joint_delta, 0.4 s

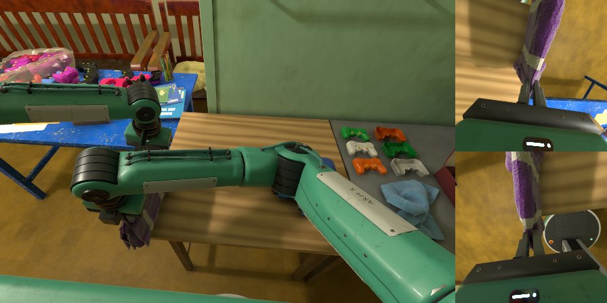R joints 67 -18 -85 94 62 -96 107, 339 271 935, 7 14 -99, 0 -99 -14, 9. L joints 97 50 -110 114 85 -83 -115, 522 264 937, 0 15 -99, 0 99 15, 8. Torso joints 650. Base. Head 5 49. Camera 133 9 1439, 66 5 -75, 8 -100 0

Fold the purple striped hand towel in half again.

R477544490547472535504496 L486456489491477488540497 B500500500
